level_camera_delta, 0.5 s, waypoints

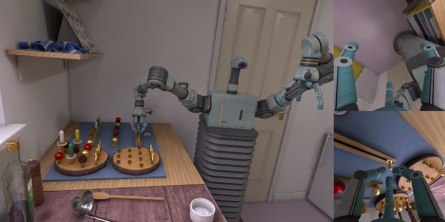R -138 466 1180, 5 96 -29, 16 -29 -94, 17, tips 0 -17 146, 14 8 146, -15 8 146. L 586 150 859, 0 100 0, -100 0 1, 142, tips 0 82 147, 71 -41 147, -71 -41 147. Base. Camera 568, 2 27 96, 100 -8 0

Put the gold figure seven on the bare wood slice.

R503547485500500500501t500500500i500500500m500500500 L500500500500500500500
